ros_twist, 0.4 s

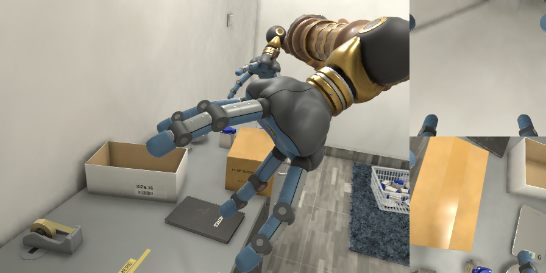R 711 -301 284, 7 67 -74, 95 -28 -16, 195, tips 0 -110 179, 146 0 157, 0 109 179, -146 0 157. L 551 600 440, 65 50 -57, -14 -66 -74, 195, tips 0 110 179, 110 0 179, 0 -110 179, -110 0 179. Camera 409 954 669, 34 -85 -40, -92 -38 3

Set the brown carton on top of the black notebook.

right_twist: {linear: {x: -0.045, y: -0.018, z: -0.141}, angular: {x: 0.26, y: -0.27, z: 0.60}}
right_gripper: {position: 0.195}
right_thumb: {thumb_x: 0.000, thumb_y: 0.000, thumb_z: 0.000}
right_index: {index_x: 0.000, index_y: 0.000, index_z: 0.000}
right_middle: {middle_x: 0.000, middle_y: 0.000, middle_z: 0.000}
right_ring: {ring_x: 0.000, ring_y: 0.000, ring_z: 0.000}
left_twist: {linear: {x: 0.000, y: 0.000, z: 0.000}, angular: {x: 0.00, y: 0.00, z: 0.00}}
left_gripper: {position: 0.195}
left_thumb: {thumb_x: 0.000, thumb_y: 0.000, thumb_z: 0.000}
left_index: {index_x: 0.000, index_y: 0.000, index_z: 0.000}
left_middle: {middle_x: 0.000, middle_y: 0.000, middle_z: 0.000}
left_ring: {ring_x: 0.000, ring_y: 0.000, ring_z: 0.000}
